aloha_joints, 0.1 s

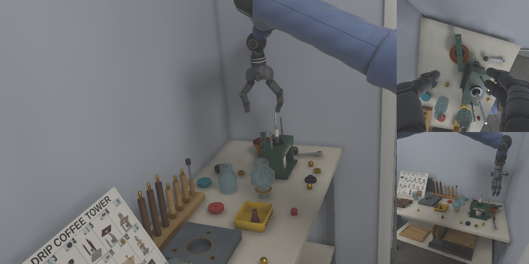R joints 119 37 103 74 66 31 -14, 435 -1030 1006, -1 1 -100, -98 20 2, 101, tips 0 -62 177, 15 61 178, -15 61 178. Torso joints 685. Base. Camera 506 687 1620, 11 -92 -37, -99 -6 -13
[2.082, 0.650, 1.795, 1.288, 1.145, 0.545, -0.237, 0.66, 0.000, -0.062, 0.177, 0.015, 0.061, 0.178, -0.015, 0.061, 0.178, 0.685, 0.000, 0.000, 0.000]

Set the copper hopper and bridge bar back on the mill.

[2.039, 0.685, 1.831, 1.241, 1.133, 0.518, -0.267, 0.67, 0.000, -0.063, 0.177, 0.015, 0.061, 0.178, -0.015, 0.062, 0.178, 0.685, 0.000, 0.000, 0.000]
